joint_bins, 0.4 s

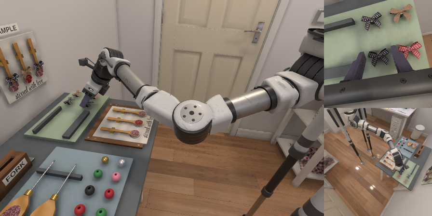R joints -51 71 73 77 134 76 -43, 939 198 43, 51 20 -84, 38 -93 1, 54. Torso joints 599. Base. Camera 387 598 452, 38 -73 -57, -86 -50 7

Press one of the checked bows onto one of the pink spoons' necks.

129 127 128 126 128 127 128 69 128 128 128 128
